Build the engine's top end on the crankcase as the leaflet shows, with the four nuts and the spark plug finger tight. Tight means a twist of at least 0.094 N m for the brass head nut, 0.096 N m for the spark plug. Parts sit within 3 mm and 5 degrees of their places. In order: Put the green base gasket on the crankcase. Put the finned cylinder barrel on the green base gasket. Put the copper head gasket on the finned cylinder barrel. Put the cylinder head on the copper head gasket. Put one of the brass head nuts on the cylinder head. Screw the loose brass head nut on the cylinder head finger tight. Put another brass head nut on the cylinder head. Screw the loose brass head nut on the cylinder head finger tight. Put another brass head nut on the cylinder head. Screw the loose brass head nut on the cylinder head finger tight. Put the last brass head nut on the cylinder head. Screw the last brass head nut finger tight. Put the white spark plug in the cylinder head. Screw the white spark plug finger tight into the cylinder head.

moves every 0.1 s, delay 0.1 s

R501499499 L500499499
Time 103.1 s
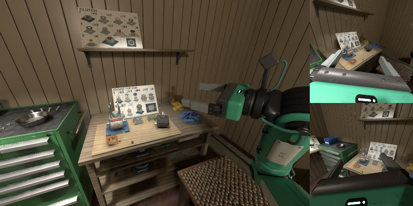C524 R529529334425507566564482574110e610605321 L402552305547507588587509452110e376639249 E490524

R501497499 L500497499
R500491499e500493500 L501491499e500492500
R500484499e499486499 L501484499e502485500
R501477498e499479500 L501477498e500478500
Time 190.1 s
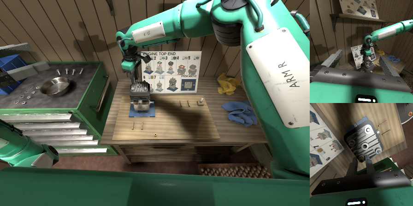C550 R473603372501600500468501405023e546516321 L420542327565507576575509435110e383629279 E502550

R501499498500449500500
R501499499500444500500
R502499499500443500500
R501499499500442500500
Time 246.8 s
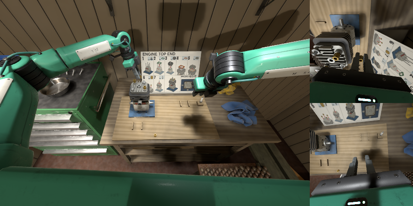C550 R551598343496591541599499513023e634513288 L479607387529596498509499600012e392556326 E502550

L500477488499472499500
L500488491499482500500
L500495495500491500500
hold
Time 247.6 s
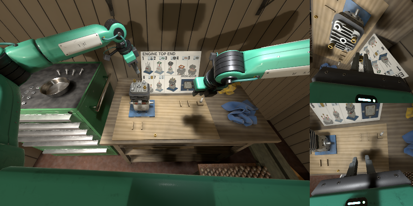C550 R551597343496591541599498513023e634514288 L479596382528595511464500593012e387549322 E502550

L508503486
L512505482499501501500e505471499
L512507482e510444496
L510506484e514439494
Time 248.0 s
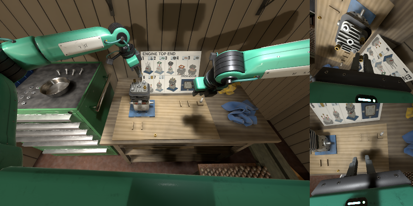C550 R551597343496591541599498513023e635514288 L483598376527596510465500594012e388545322 E502550

L506508488e513460496
L502509493e509482499
L500509498e505495501
L499508499e505498502
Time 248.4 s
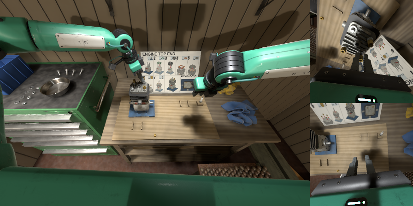C550 R550598343496591541599499513023e634513289 L485602372527596510465500594012e391526320 E502550

L499505499e505498502
L499506499
hold
hold
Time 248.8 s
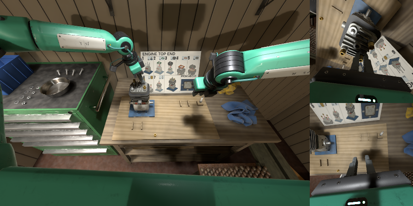C550 R550597343496591541599499513023e634514289 L485604372528596510465501594012e392525320 E502550

L498501500500500501513
hold
hold
hold
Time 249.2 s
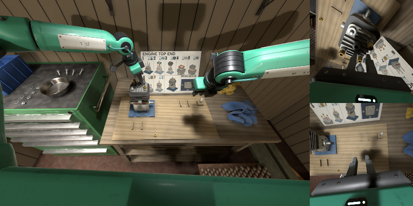C550 R551597343496591541599499513023e634514288 L485605372527596509465501594025e393525320 E502550

hold
L501498498500500501500
L502498499499499504500
L503499500497499508500
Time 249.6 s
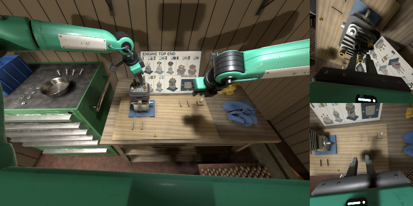C550 R551597343496591541599498513023e634514289 L485604372526596509465500594025e393525320 E502550

L503499500495500512500
L503499499494500514500
L503499499495500514500
L502500499496500511500
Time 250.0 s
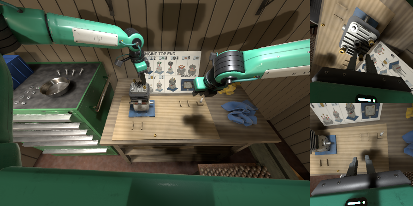C550 R551597343496591541599499513023e634514288 L486604372509600502464501593025e403522324 E502550

L501500500498500507500
L499500500499500503500
L499499499
hold
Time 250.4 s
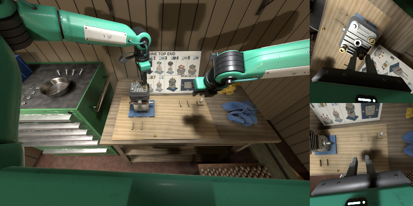C550 R550597343496591541599499513023e634514288 L487605373500600499465501594025e411520326 E502550

hold
L499499498500500500475
hold
hold
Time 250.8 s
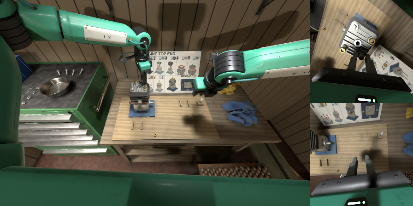C550 R550597343496591541599499513023e634514288 L487605372500600499465501594014e411520326 E502550

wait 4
L500501499
hold
L500502499
hold
hold
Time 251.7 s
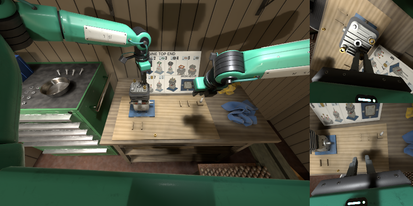C550 R551597343496591541599499513023e634514289 L487605373500600499465501594012e411520326 E502550

L499502499500524500500e500505502
L500502499500548500500
L500502499500558500500
L500502499500559500500
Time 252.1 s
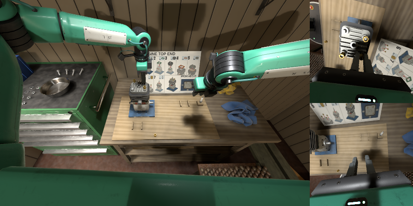C550 R551597343496591541599499513023e634514289 L487605373500600499508501600012e410522327 E502550

L500502499500560500500
L500502499500560500500
L500502499500560500500e499513504
L500502499500559500500
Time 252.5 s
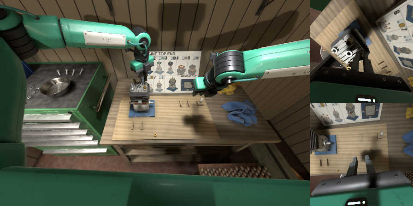C550 R551597343496591541599499513023e634514289 L487605373500600499581500559012e407527328 E502550

L500502499500559500500
L500502499500560501500
L500502499500560501500e501510503
L500502499499560500500
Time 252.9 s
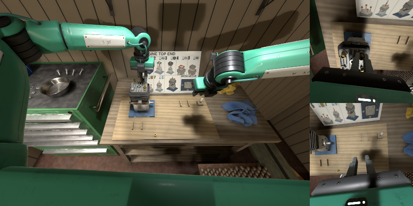C550 R551597343496591541599499513023e634514289 L487605372500600499597500477012e406532329 E502550

L501502499499559500500
L501501499500559500500
L501501499500560500500e502508503
L501501499500560500500
